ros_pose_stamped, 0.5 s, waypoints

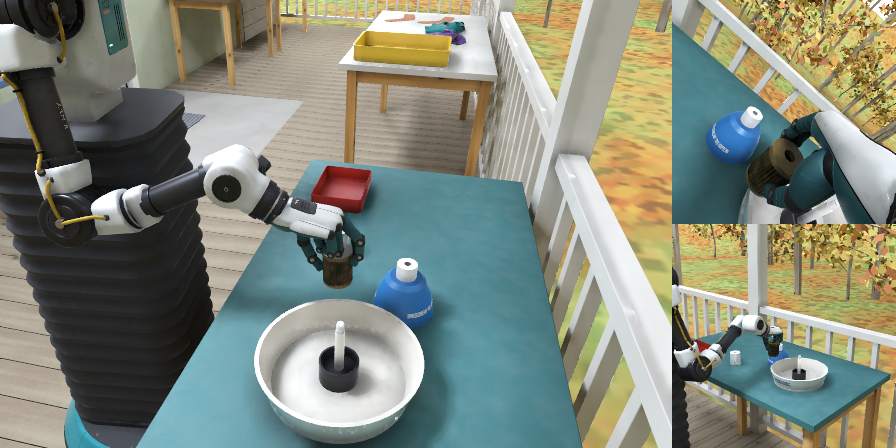R 524 -290 144, 34 0 -94, 94 0 34, 46, tips 16 15 124, 24 76 125, 7 75 125, -10 42 56, -22 42 51. Base. Camera 563 -979 642, -5 85 -53, 100 7 2
pose: {position: {x: 0.5241, y: -0.2904, z: 0.1437}, orientation: {x: 0.697, y: 0.696, z: 0.121, w: 0.122}}
gripper: {position: 0.0457}
thumb: {thumb_x: 0.0157, thumb_y: 0.0151, thumb_z: 0.1244}
index: {index_x: 0.0238, index_y: 0.0764, index_z: 0.1254}
middle: {middle_x: 0.0065, middle_y: 0.0751, middle_z: 0.1253}
ring: {ring_x: -0.0101, ring_y: 0.0424, ring_z: 0.0560}
little: {little_x: -0.0218, little_y: 0.0417, little_z: 0.0513}
base: {forward: 0.0000, left: 0.0000, turn_left: 0.000}

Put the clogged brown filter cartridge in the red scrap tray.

pose: {position: {x: 0.5243, y: -0.2896, z: 0.1439}, orientation: {x: 0.697, y: 0.696, z: 0.121, w: 0.123}}
gripper: {position: 0.0307}
thumb: {thumb_x: 0.0171, thumb_y: 0.0341, thumb_z: 0.1213}
index: {index_x: 0.0228, index_y: 0.0676, index_z: 0.1242}
middle: {middle_x: 0.0064, middle_y: 0.0664, middle_z: 0.1233}
ring: {ring_x: -0.0102, ring_y: 0.0427, ring_z: 0.0557}
little: {little_x: -0.0214, little_y: 0.0417, little_z: 0.0513}
base: {forward: -0.0165, left: 0.0296, turn_left: 0.145}
